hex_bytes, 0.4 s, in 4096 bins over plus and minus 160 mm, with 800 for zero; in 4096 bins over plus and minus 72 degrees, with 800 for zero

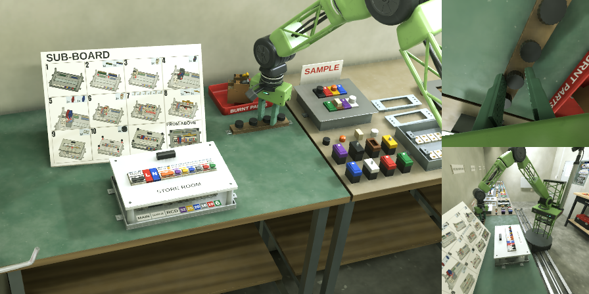R 194 1149 1612, 0 100 0, -85 0 53, 30. Base. Camera 1165, 3 61 79, 100 -5 0

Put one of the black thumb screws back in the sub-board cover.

7FF803806800800800E6A800800800
